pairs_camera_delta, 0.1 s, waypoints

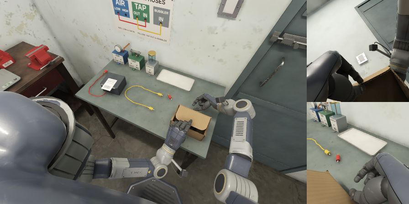R 226 25 749, -63 44 64, 0 -82 57, 6, tips 15 32 124, 16 62 125, 7 44 75, -10 41 66, -22 39 59. L 162 93 619, 60 -56 56, -6 67 74, 0, tips 14 -38 124, 16 -53 126, 7 -45 63, -10 -43 56, -22 -42 51. Base. Head 26 55. Camera 706, 0 -57 -82

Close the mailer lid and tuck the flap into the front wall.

R: position x=-1 y=+1 z=+0 rotation rx=-0.3 ry=-0.2 rz=-0.1 grip=+10 thumb thumb_x=+3 thumb_y=-9 thumb_z=+2 index index_x=+0 index_y=+1 index_z=+0 middle middle_x=+0 middle_y=+0 middle_z=+0 little little_x=+0 little_y=+0 little_z=+0 | L: position x=+0 y=+1 z=+6 rotation rx=-0.8 ry=-0.7 rz=+0.4 thumb thumb_x=+2 thumb_y=-12 thumb_z=-3 index index_x=+2 index_y=+12 index_z=-4 middle middle_x=+0 middle_y=+0 middle_z=+0 ring ring_x=+0 ring_y=+1 ring_z=+0 little little_x=+0 little_y=+0 little_z=+0 | base forward=+0 left=+0 turn_left=+0.0
